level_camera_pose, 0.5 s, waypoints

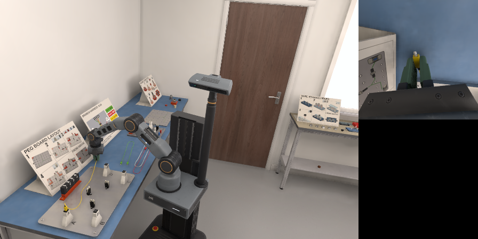R -502 954 1390, 0 100 3, 99 0 13, 10. Base. Camera 987, 3 41 91, 100 -7 0
R374738598500600503599500513010 B500500500

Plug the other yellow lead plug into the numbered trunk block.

R370710584482598502598517509000
